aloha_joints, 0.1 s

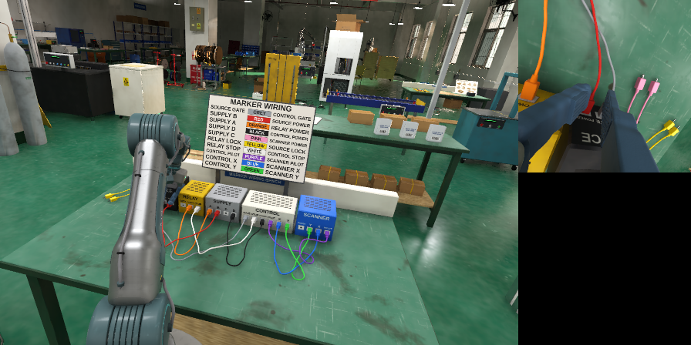R joints -7 40 78 16 64 3, 663 136 877, -3 25 -97, 7 97 25, 21. Torso joints 44. Base. Camera -337 -197 1481, 91 -3 -41, 0 -100 8
[-0.115, 0.695, 1.353, 0.286, 1.110, 0.048, 0.23, 0.044, 0.000, 0.000, 0.000]

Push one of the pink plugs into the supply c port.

[-0.137, 0.715, 1.280, 0.256, 1.249, -0.281, 0.23, 0.044, 0.000, 0.000, 0.000]
